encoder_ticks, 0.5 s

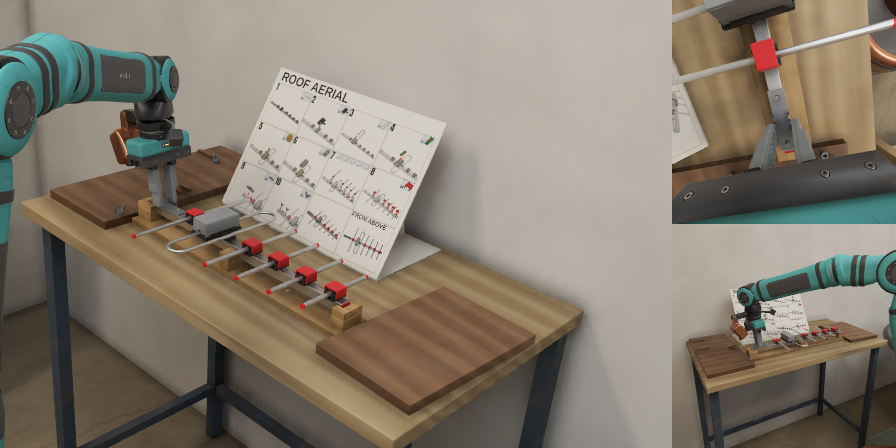R joints -69 10 96 -8 77 -56, 334 620 64, 11 -10 -99, -80 -60 -2, 21. Camera 337 -895 731, 19 89 -42, 98 -18 8
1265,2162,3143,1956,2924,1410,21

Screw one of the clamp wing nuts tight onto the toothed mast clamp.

1267,2159,3141,1960,2924,1385,36
